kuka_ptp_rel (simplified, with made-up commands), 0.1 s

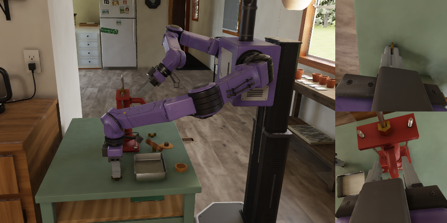R joints 106 24 76 119 -97 -96 128, 497 1 254, 70 4 -71, 6 -100 0, 44. L joints 78 45 81 71 -68 -83 55, 583 312 28, 0 0 -100, 8 -100 0, 4. Torso joints 730. Base. Camera 453 1287 616, -5 -94 -33, -100 5 2

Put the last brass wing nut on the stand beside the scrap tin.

R: PTP_REL {A1 -0.79, A2 -0.41, A3 -0.63, A4 -0.95, A5 -1.34, A6 0.88, A7 -0.32}
L: PTP_REL {A1 -0.01, A2 -0.06, A3 -0.02, A4 -0.10, A5 0.02, A6 0.01, A7 -0.04}
L: GRIP(24.2)
